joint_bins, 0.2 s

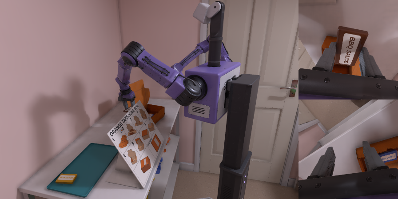R joints 146 42 24 125 -47 -63 68, 413 -228 180, 0 0 -100, 0 100 0, 60. L joints 132 20 27 94 -15 -51 -42, 544 139 184, 4 -25 -97, 99 17 0, 51. Torso joints 838. Base. Camera -318 972 671, 60 -72 -34, -78 -63 -4

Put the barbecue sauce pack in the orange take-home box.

128 128 128 128 128 128 128 163 119 106 137 117 132 133 138 111 128 128 128 128
